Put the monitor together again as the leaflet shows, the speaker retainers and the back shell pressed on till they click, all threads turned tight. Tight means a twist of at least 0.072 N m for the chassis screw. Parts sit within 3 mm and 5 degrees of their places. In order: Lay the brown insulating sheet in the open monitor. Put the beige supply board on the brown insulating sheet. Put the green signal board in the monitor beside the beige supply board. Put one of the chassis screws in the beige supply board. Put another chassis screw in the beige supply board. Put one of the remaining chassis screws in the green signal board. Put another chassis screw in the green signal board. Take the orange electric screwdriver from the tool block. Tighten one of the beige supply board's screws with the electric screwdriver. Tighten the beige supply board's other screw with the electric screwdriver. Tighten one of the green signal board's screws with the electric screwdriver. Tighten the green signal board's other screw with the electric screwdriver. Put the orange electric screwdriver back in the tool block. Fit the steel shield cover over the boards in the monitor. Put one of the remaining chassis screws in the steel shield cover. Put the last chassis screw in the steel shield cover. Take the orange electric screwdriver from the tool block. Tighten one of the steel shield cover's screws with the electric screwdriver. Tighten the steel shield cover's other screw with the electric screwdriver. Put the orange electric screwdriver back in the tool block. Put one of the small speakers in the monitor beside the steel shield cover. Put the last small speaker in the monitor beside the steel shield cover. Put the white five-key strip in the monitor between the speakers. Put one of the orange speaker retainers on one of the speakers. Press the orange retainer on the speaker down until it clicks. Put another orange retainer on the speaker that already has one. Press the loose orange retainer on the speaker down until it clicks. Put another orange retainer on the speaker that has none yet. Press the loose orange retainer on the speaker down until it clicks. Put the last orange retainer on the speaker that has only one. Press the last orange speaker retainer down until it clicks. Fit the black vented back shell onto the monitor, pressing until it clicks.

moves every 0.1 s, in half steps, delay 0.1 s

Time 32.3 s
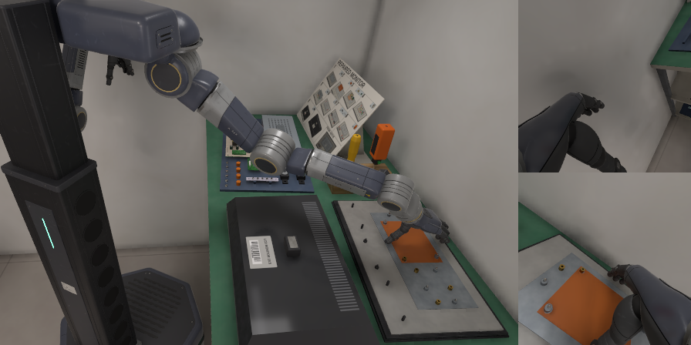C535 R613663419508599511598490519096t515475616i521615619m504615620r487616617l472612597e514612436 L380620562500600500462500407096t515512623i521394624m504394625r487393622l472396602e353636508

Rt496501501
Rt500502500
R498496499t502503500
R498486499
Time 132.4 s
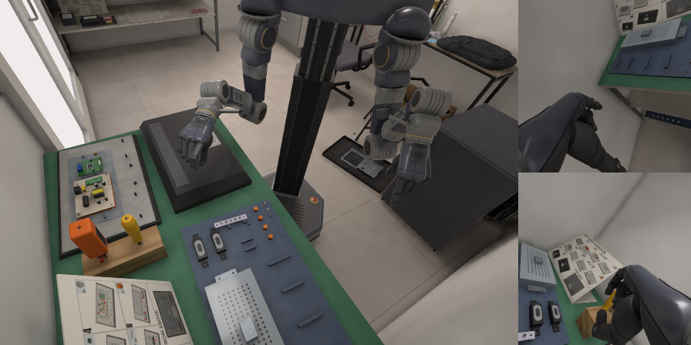C549 R467632368488582444483443420015t517526607i517568608m507544574r490540566l478539559e504655469 L599634360500600500521500598072t515512623i516394624m507456574r490460566l479461560e616650419

hold
hold
L485498502t500494502i500506502
L467500501500498503500t500488501i500511501
L443500498499498507500i500512501
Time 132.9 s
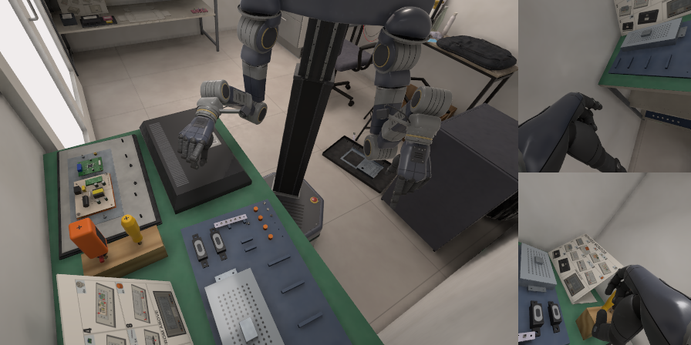C549 R467632367488582444483443420015t517526607i517568608m507544574r490540566l478539559e504655469 L598634360500600500521500598071t515511623i516396624m507456574r490460566l479461560e616650418

L422500498501498508500t500489499i500511496
L409498497502498510500t500492495i500512489
L402498496501496511500t500489489i500513483
L399498497499496513500t501488484i501511486
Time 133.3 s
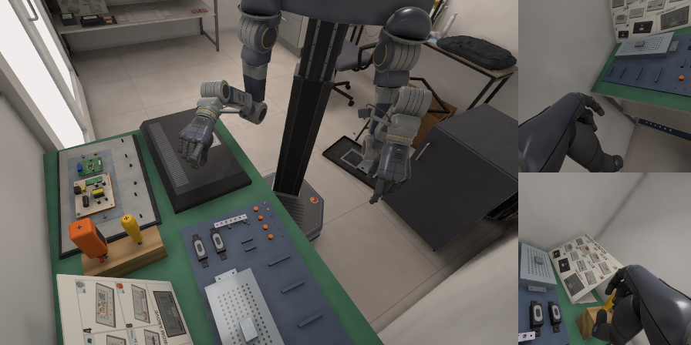C549 R467632367488582444483443420015t517526607i517568608m507544574r490540566l478539559e504655469 L582634359494600501520500598046t515496623i516413621m507456574r490460566l479461560e612649416

L399498497499496513500t501490487i501510493
L401500498501496511500t501488492i501510498
L401500498501498511500t500490497i501511500
L399504497501498511500t501488499i501505500
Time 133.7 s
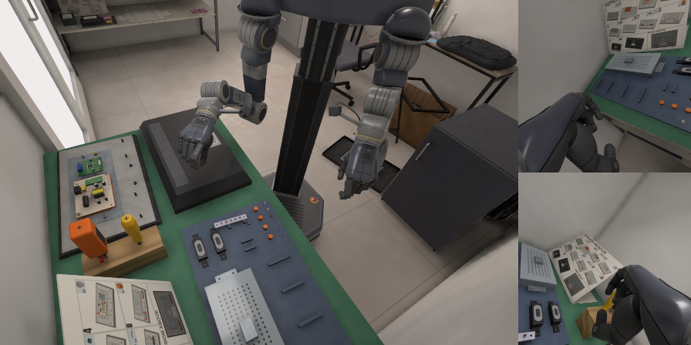C549 R467632367488582444483443420015t517526607i517568608m507544574r490540566l478539559e504655469 L560634358486599501516501599025t517482608i517428608m507456574r490460566l479461560e606647411

L402510496502496513500t500493500i500502500
L406524498501496514500t500500499i501504498m500500499r500500499l500500499
L411538499501496514500t500504500i500503500m499500500r500499500
L419552498501496514500t501500500i500502500r500499500
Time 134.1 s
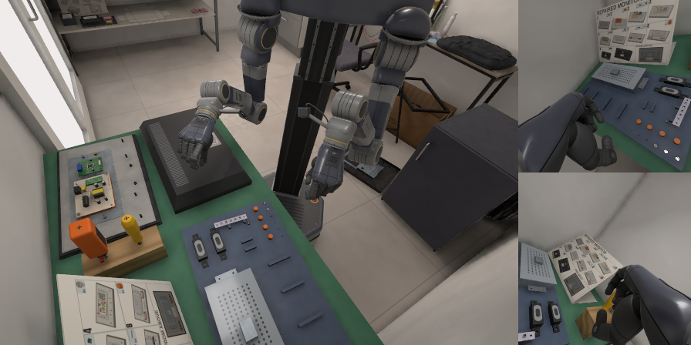C549 R467632367488582444483443420015t517526607i517568608m507544574r490540566l478539559e504655469 L538637357477597502514501599012t517472607i517434607m507456574r490460566l479461560e598645409

L426564496499496513500t501497500r500500501e497510519
L433574497499496513500t500496500
L440580498502496513500t500494497i501507497m500500499r500500499
L445584499502498513500t500499500i500500501m501500500r500500499
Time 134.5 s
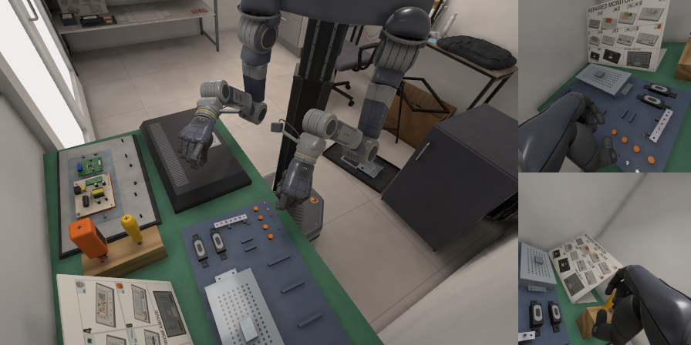C549 R467632368488582444483443420015t517526607i517568608m507544574r490540566l478539559e504655469 L520650356468595502511501599011t518472606i518436608m506456574r490460566l479461559e596647412

L446584498501498511500i500499500
L450580499501496511500i499497501m500500501l500500501
L456572499501496511500
L474556499
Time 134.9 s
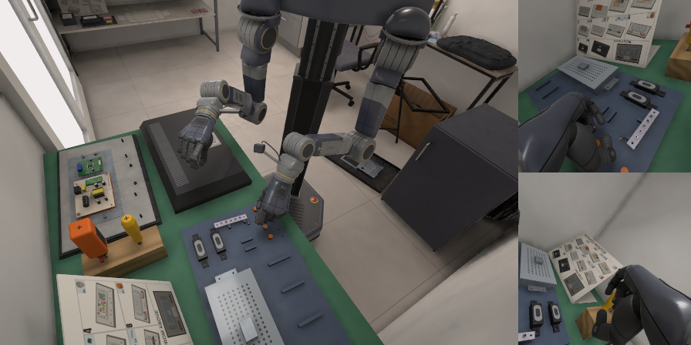C549 R467632368488582444483443420015t517526607i517568608m507544574r490540566l478539559e504655469 L507668355461592504509500600009t518470606i518436607m507456574r490460566l479461559e595649416

L492540501
L502520501
hold
hold
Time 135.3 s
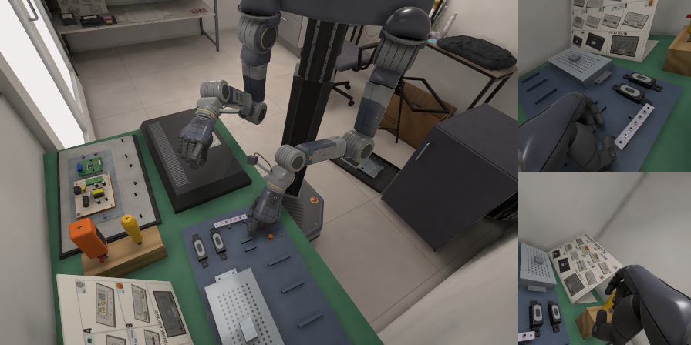C549 R467632367488582444483443420015t517526607i517568608m507544574r490540566l478539559e504655469 L503677355458591503508500600009t518471606i518436607m506457574r490460566l478461560e595649417

hold
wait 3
L503498503
hold
hold
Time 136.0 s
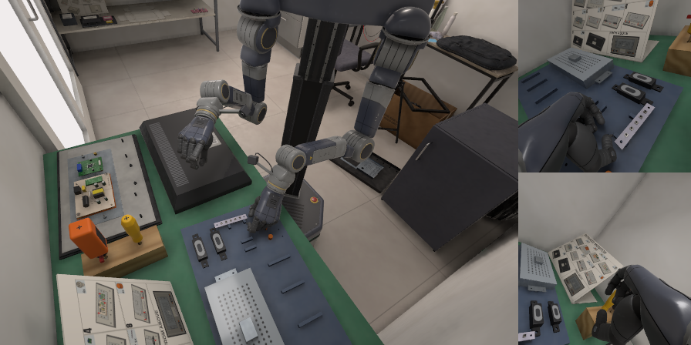C549 R467632367488582444483443420015t517526607i517568608m507544574r490540566l478539559e504655469 L504677355458591503508500600009t518471606i518436607m506457574r490460566l478461560e595649418

hold
L500510500
L499522502
L500526503
L500520503
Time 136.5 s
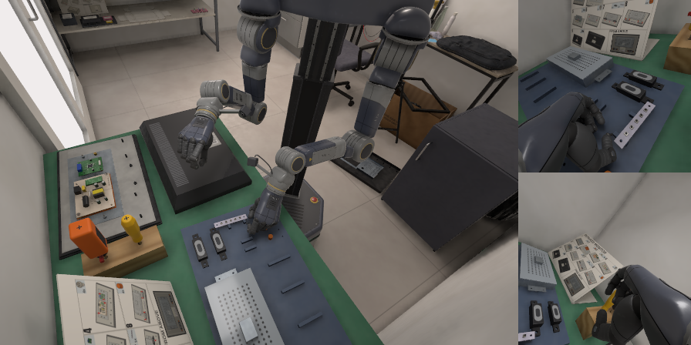C549 R467632367488582444483443420015t517526607i517568608m507544574r490540566l478539559e504655469 L503680355458591503508500600009t518471606i518436607m506457574r490460566l478461560e595649418

L502514501
L502510501
L502506501r500500501
L500506503502500501500
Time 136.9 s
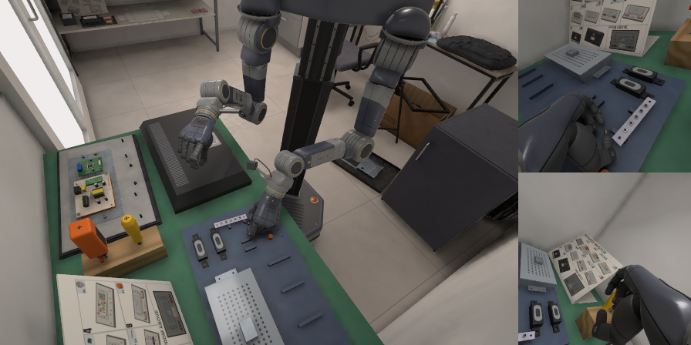C549 R467632368488582444483443420015t517526607i517568608m507544574r490540566l478539559e504655469 L503683355458591503508500600009t518471606i518436607m506457574r490460566l479461560e595650419

hold
Lt500496500i501504500
Lt500495500
Li501505500
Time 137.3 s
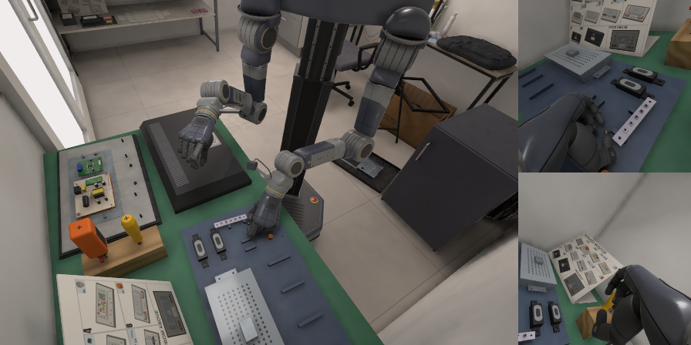C549 R467632368488582444483443420015t517526607i517568608m507544574r490540566l478539559e504655469 L503683355458591503508500600008t518470607i518437608m506457574r490460566l479461560e595649418

Lt500497500i500505500
Li500505500
Lt500498500i500505500
Lt500498500i501505500
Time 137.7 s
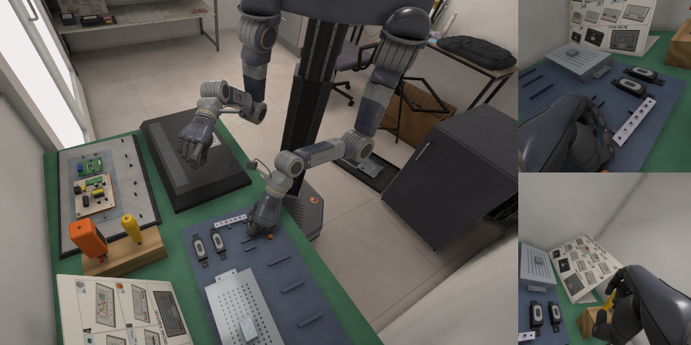C549 R467632368488582444483443420015t517526607i517568608m507544574r490540566l478539559e504655469 L503683355458591503508500600000t518465607i519443608m506457574r490460566l479461560e595649418

Lt500497500i501505500
L502506504t500500499i500502499r500500499l500500499
Lt500498497i500502497m500500497r500500497l501499498
Ll501500497
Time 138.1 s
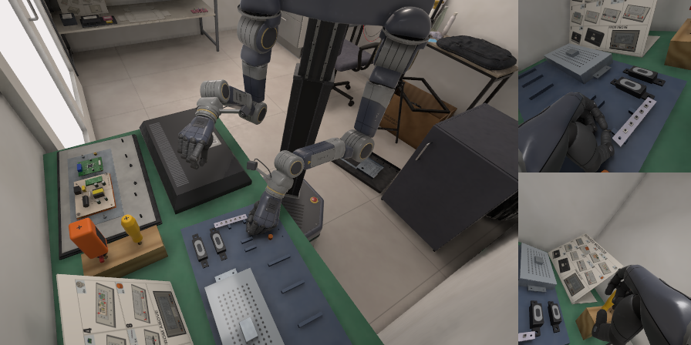C549 R467632368488582444483443420015t517526607i517568608m507544574r490540566l478539559e504655469 L503683355458591503508500600000t518464607i519446609m506457574r490460566l479461560e595650418

Lt500495498i501504498m500500497r500500497l501500497
Lm500500497r500500497l500500498
Lm500500497r500500497l500500498
Lt500496499m500500497l500499498
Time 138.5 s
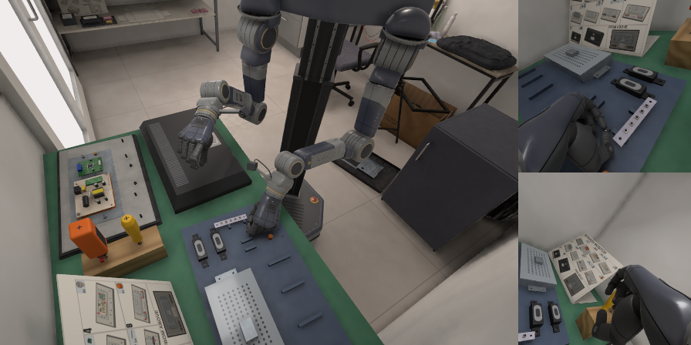C549 R467632367488582444483443420015t517526607i517568608m507544574r490540566l478539559e504655469 L503683355458591503508500600000t518464606i519445608m506457571r490460563l479461556e595650418

hold
Lm500499498r500499498l500499498
L502504504
L500496506
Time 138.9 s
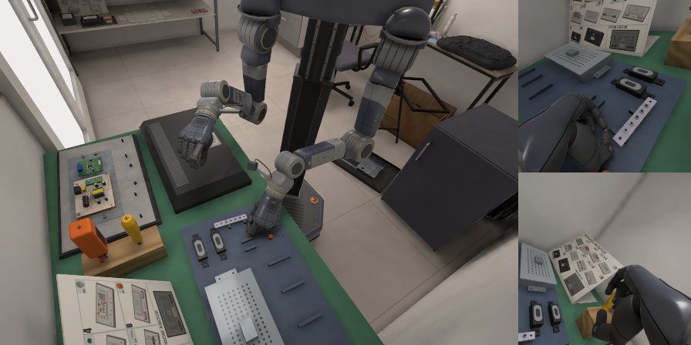C549 R467632367488582444483443420015t517526607i517568608m507544574r490540566l478539559e504655469 L503683355458591503508500600000t518464607i519445608m506456568r490460560l479460555e595650419

L500490506
L500484503t500497499r500499500
L502480501
L502478501m500501501l500500501
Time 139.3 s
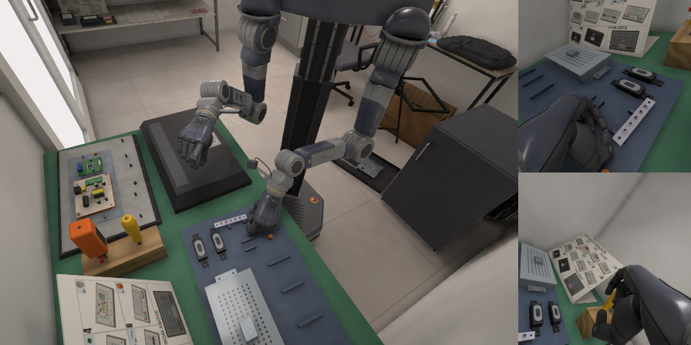C549 R467632368488582444483443420015t517526607i517568608m507544574r490540566l478539559e504655469 L503681355458591504508500600000t518464607i519446608m506456567r490459559l479459553e595650418

L502480501r500500501
L502482501
L502484501
hold
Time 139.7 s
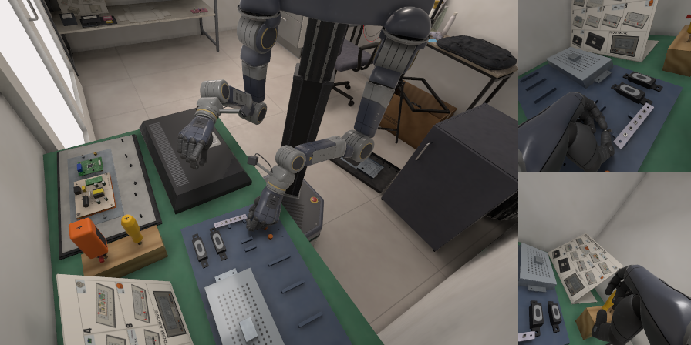C549 R467632367488582444483443420015t517526607i517568608m507544574r490540566l478539559e504655469 L503677355458590504508500600000t518465607i519446608m506456568r490458560l478459554e595649418

hold
L502498501
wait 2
L506484500498500499500
L513470498498502493500
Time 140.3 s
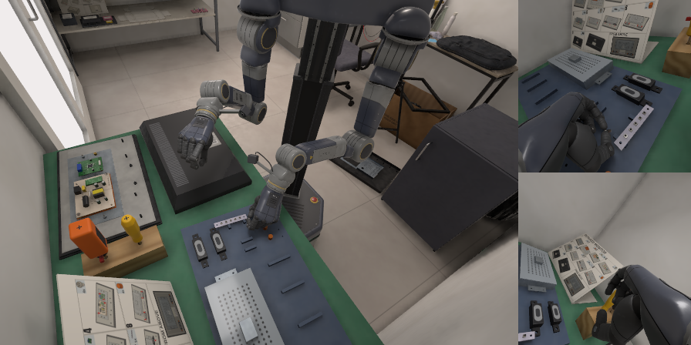C549 R467632367488582444483443420015t517526607i517568608m507544574r490540566l478539559e504655469 L503676355458591504508500600000t518465607i519446608m506457568r490458560l478459554e595649418

L529466491496506483500
L549470484494508473500
L564478479492510469500e511492478
L572488476492512466500
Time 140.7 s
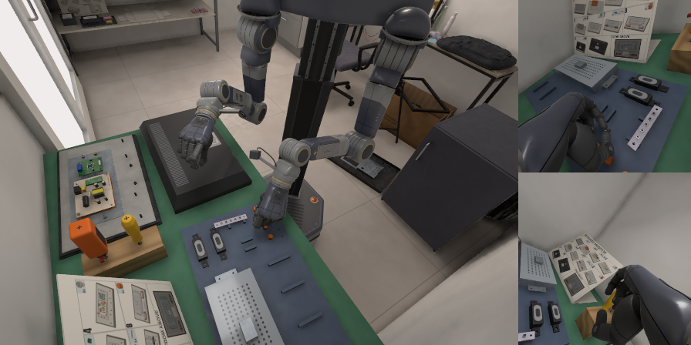C549 R467632368488582444483443420015t517526607i517568608m507544574r490540566l478539559e504655469 L510670353469595502512502599000t518465607i519446608m506457568r490458560l478459554e594648415

L575498475494512465500
L572504476496512465500
L564516479497510468500
L553528482497510470500
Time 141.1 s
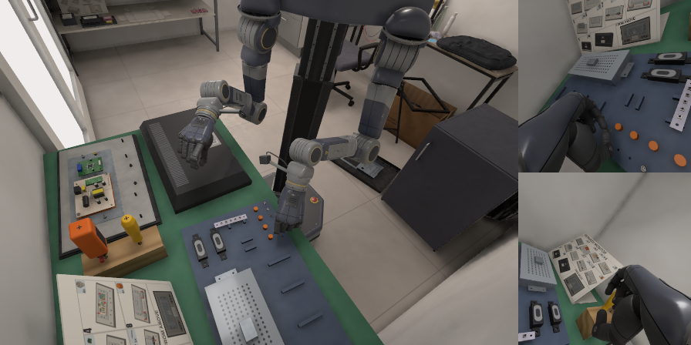C549 R467632367488582444483443420015t517526607i517568608m507544574r490540566l478539559e504655469 L526669347494600499521502598000t518465607i519446608m506457568r490458560l478459554e598647412

L535534491497508479500
L518532495498504487500
L506520500
hold
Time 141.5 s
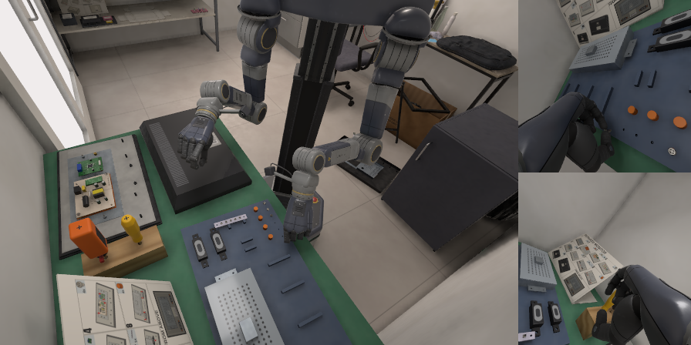C549 R467632367488582444483443420015t517526607i517568608m507544574r490540566l478539559e504655469 L535676344510599497527500596000t518465607i519446608m506457568r490458560l478459554e600648412

hold
hold
hold
L496504505
L491512508
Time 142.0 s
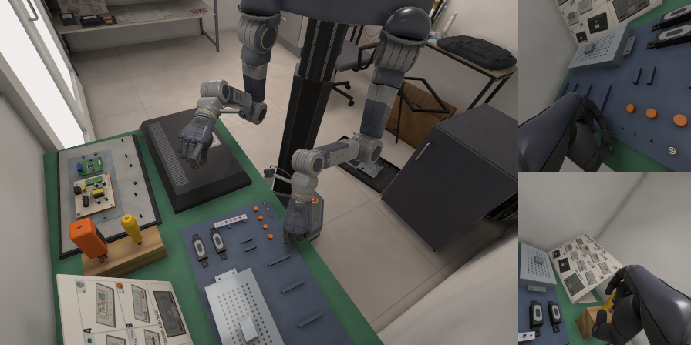C549 R467632367488582444483443420015t517526607i517568608m507544574r490540566l478539559e504655469 L535677344510599497527500596000t518465607i519446608m506457568r490458560l478459554e600648413

L486514509
L485514508
L490510505
L496508502
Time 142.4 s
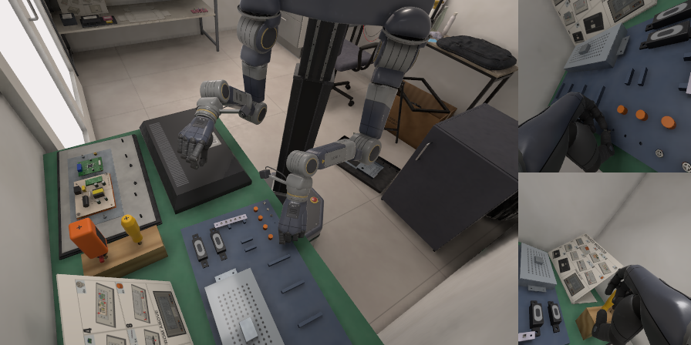C549 R467632367488582444483443420015t517526607i517568608m507544574r490540566l478539559e504655469 L532680346510599497527500596000t518465607i519446608m506457568r490458560l478459554e599648413

L500506500
L501504498
L504504498
L504504498
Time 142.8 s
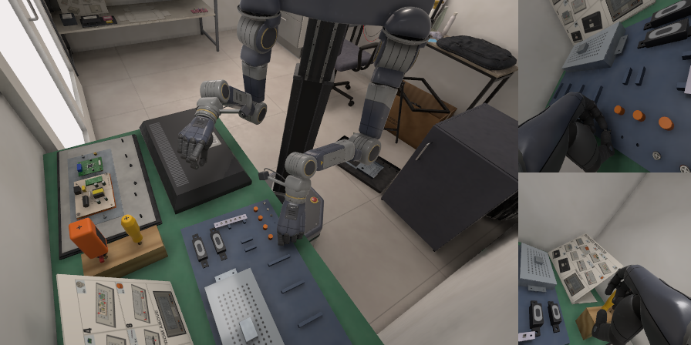C549 R467632367488582444483443420015t517526607i517568608m507544574r490540566l478539559e504655469 L531682345510599497527500596000t518465607i519446608m506457568r490458560l478459554e599648413

L504504498
L504502498
hold
L502500501
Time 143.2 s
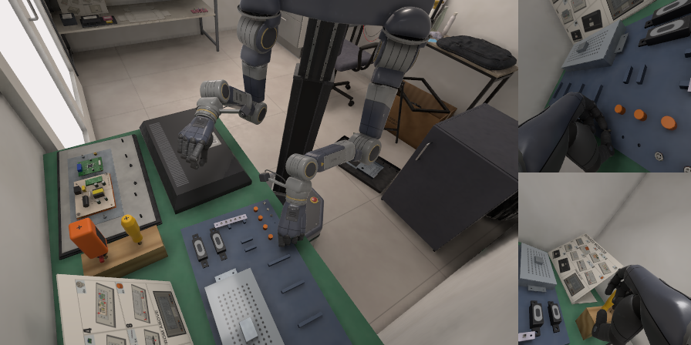C549 R467632368488582444483443420015t517526607i517568608m507544574r490540566l478539559e504655469 L532682345510599497527500596000t518465607i519446608m506457568r490458560l478459554e599648413

hold
hold
L502500501498500496500
L500500503496500489500
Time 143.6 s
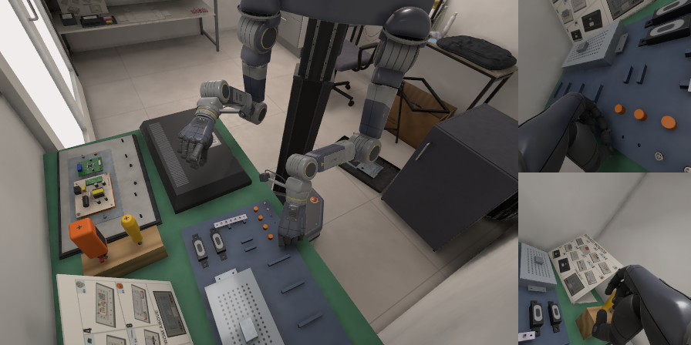C549 R467632368488582444483443420015t517526607i517568608m507544574r490540566l478539559e504655469 L532682345511599497527500596000t518465607i519446608m506457568r490458560l478459554e599648413

L499498502494500479500
L497498503494500473500
L497498503491500471500
L497498503491500471500
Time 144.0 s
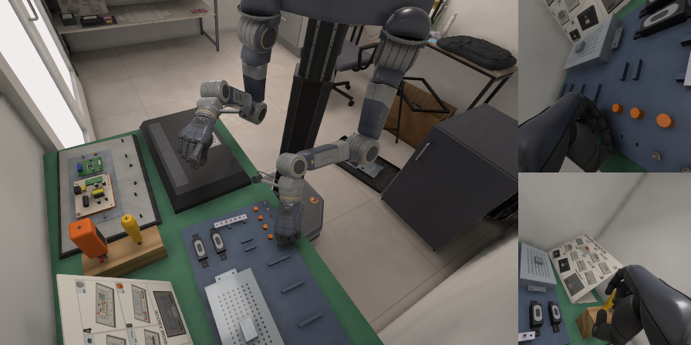C549 R467632367488582444483443420015t517526607i517568608m507544574r490540566l478539559e504655469 L532682345527596493527500596000t517465607i519446608m506457568r490458560l478459554e596646410

L496498502492500469500
L496498502492500469500
L497498503491500471500
L499500502491500471500
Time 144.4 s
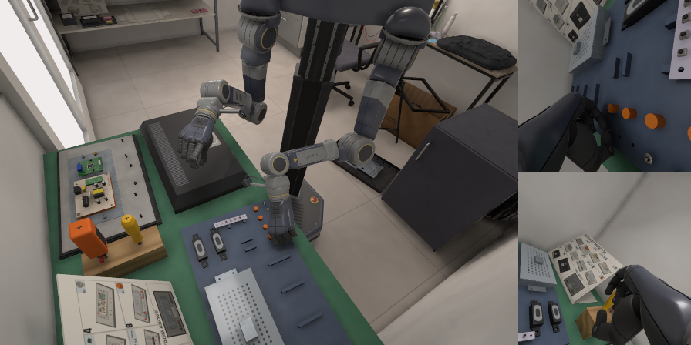C549 R467632368488582444483443420015t517526607i517568608m507544574r490540566l478539559e504655469 L532682345548587487527500596000t517465607i519446608m506457568r490458560l478459554e589642406

L497500503491500471500
L497500503491500471500
L499500502493500475500
L499500502494500479500
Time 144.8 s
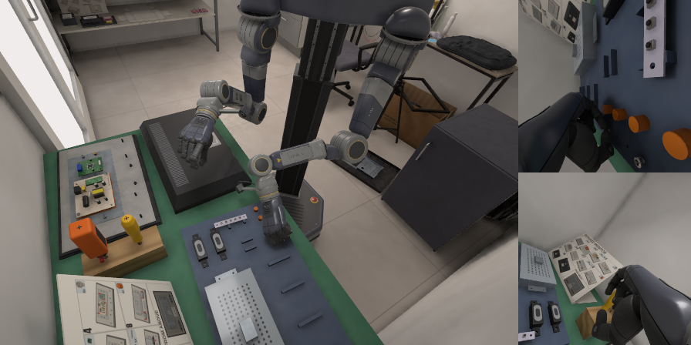C549 R467632368488582444483443420015t517526607i517568608m507544574r490540566l478539559e504655469 L532682345566573482526500596000t517465607i519446608m506457568r490458560l478459554e581638404

L499500502496500486500
hold
L502500501500500497500
hold
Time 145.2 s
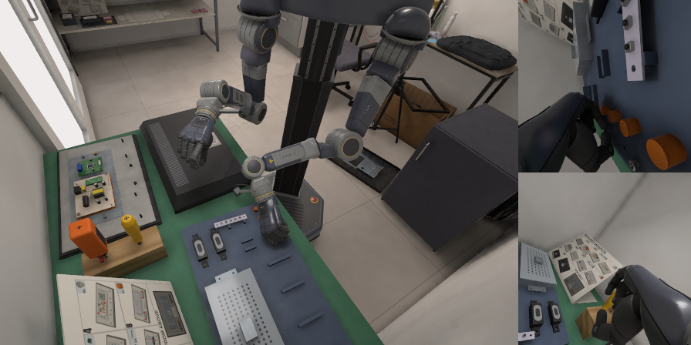C549 R467632368488582444483443420015t517526607i517568608m507544574r490540566l478539559e504655469 L532681345572567480526500596000t517465607i519446608m506457568r490458560l478459554e576635404

L502500501
L502502501498500499500
hold
hold
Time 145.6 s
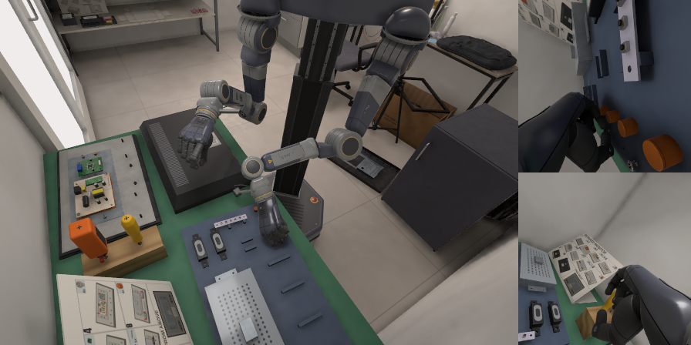C549 R467632368488582444483443420015t517526607i517568608m507544574r490540566l478539559e504655469 L531682345573566480527500596000t517465607i519446608m506457568r490458560l478459554e576635404

L502500501
hold
Lt502496498i500503499
hold
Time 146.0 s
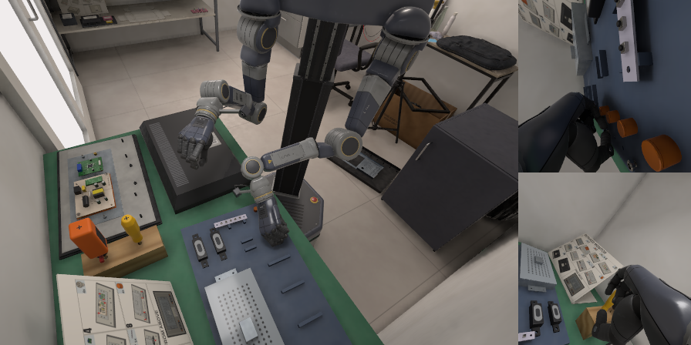C549 R467632368488582444483443420015t517526607i517568608m507544574r490540566l478539559e504655469 L531682345573566480527500596000t517465607i519446608m506457568r490458560l478459554e575635404

Lt501497498i500502499
Lt500499499i500501499
Lt499501500i500499499
Lt499502501i500498500
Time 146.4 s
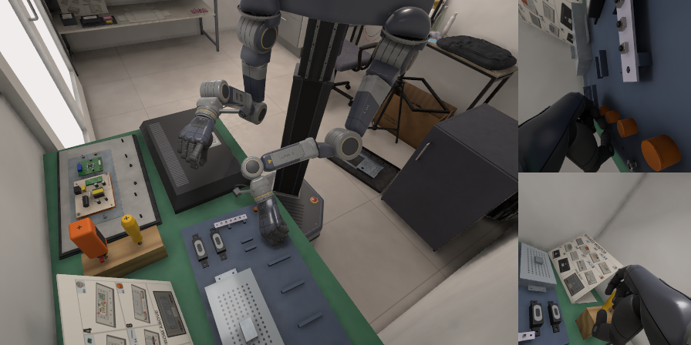C549 R467632368488582444483443420015t517526607i517568608m507544574r490540566l478539559e504655469 L531682345573566480527500596000t517465607i519446608m506457568r490458560l478459554e575635404

Lt500504500i500496500
Lt501505501i500495500
Lt501505499i499492500m500500502r500500502l500500502
Lt501503500i499492500m500500505
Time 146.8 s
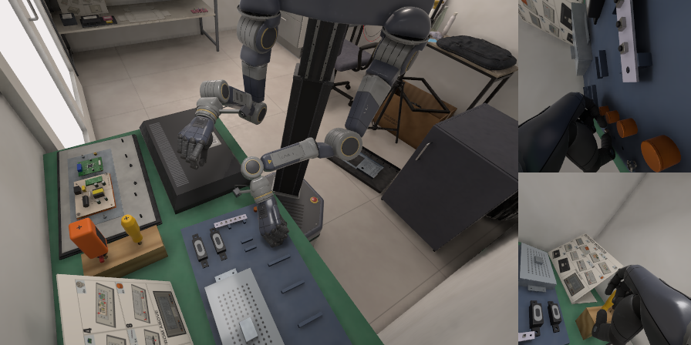C549 R467632368488582444483443420015t517526607i517568608m507544574r490540566l478539559e504655469 L531682345573566480527500596005t517469607i519442608m506457568r490458560l478459554e575635404

L502498501i499496500m500500505
L502486501t501500500i499500500m500500504r499500502l500500502
L502476501i500502500
L503476500502500504500t500498499r500500502
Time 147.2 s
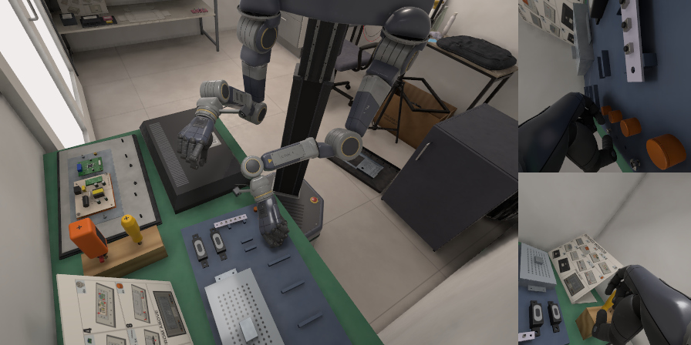C549 R467632367488582444483443420015t517526607i517568608m507544574r490540566l478539559e504655469 L531680345573566480527500596009t518471607i518437608m506457573r490458563l478460557e576635404

L503480500505500510500t499497500m500500501r500500502l500500501
L503486503506502511500
L503490503505502510500r500501501e518502492
L503492503505502512500r500501501l501501501
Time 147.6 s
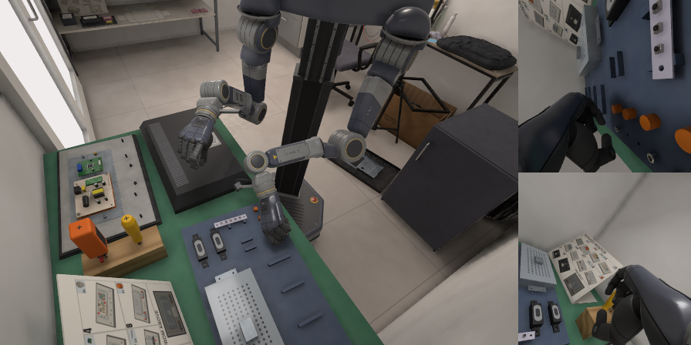C549 R467632367488582444483443420015t517526607i517568608m507544574r490540566l478539559e504655469 L531677345568571482527498596006t517469607i518438608m506457574r490459565l478460558e578636403

L503490500507502517500
L502490501509504524500
L503488503512506529500
L504488501512506532500
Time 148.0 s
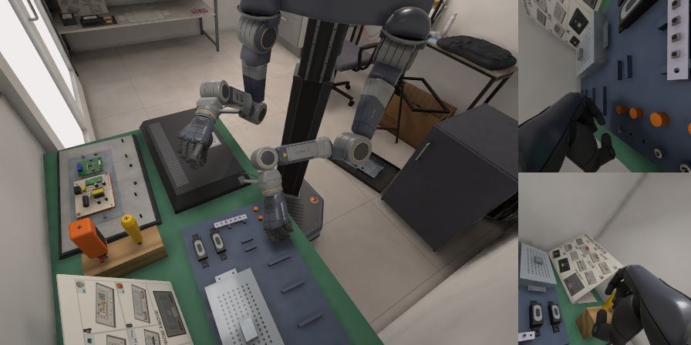C549 R467632367488582444483443420015t517526607i517568608m507544574r490540566l478539559e504655469 L531675345556581484530497595006t517468607i518438608m506457574r490460566l479461559e583638402

L506488500513506533500
L504488501513506533500
L504488501511506533500
L504490501511506533500
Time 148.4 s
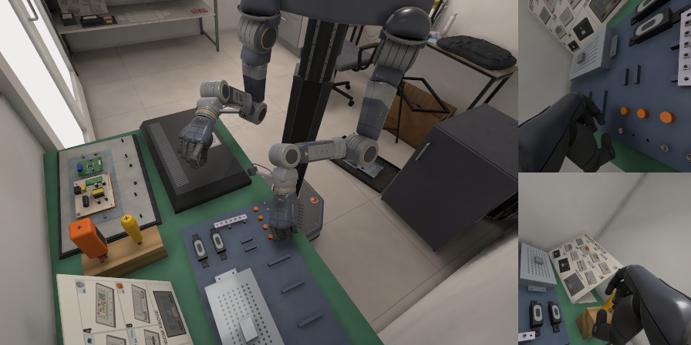C549 R467632367488582444483443420015t517526607i517568608m507544574r490540566l478539559e504655469 L530673345534594491536496593006t517468607i518438608m506457574r490460566l479461559e592642405

L504490501511508533500
L504492501511508533500
L504492501509506529500
L503494500507504522500
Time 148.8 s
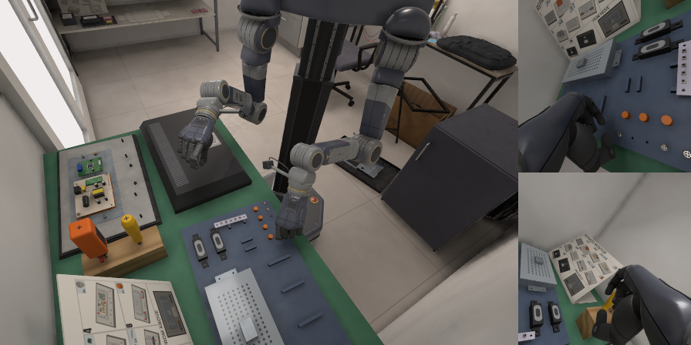C549 R467632367488582444483443420015t517526607i517568608m507544574r490540566l478539559e504655469 L530672345510600498541498591006t517468607i518438608m506457574r490460566l479461559e598646410

L502496501505502515500
hold
L502498501500500503500
hold
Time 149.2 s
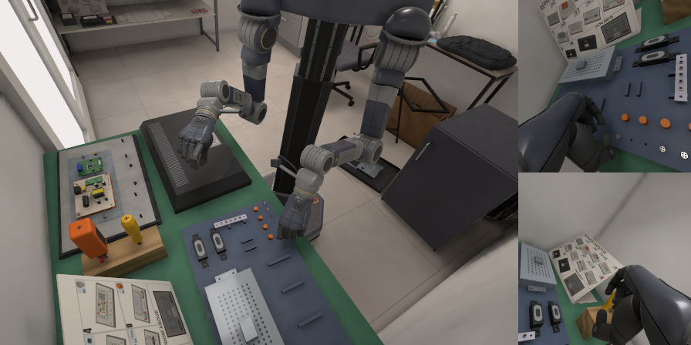C549 R467632367488582444483443420015t517526607i517568608m507544574r490540566l478539559e504655469 L530671345500600501543499590006t517468607i518438608m506457574r490460566l479461559e600647412

hold
hold
L514492502497500500500
L528484501493498502500
L549472498487494502500
